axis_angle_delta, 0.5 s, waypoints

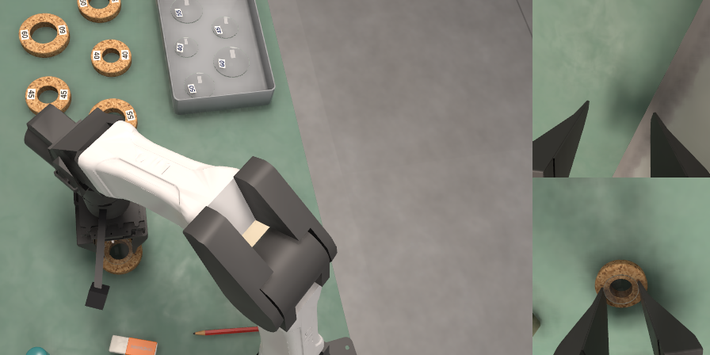R 292 -111 830, 3 -3 -100, 14 99 -2, 39. L 397 292 904, -3 -4 -100, -5 100 -4, 75. Camera 15 -126 1705, 35 -23 -91, -28 -95 13

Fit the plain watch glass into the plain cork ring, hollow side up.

right position: 0.2 0.0 0.5; rotation: 0.28 -0.75 0.60 1.5; gripper: 3.9
left position: 0.0 0.0 0.0
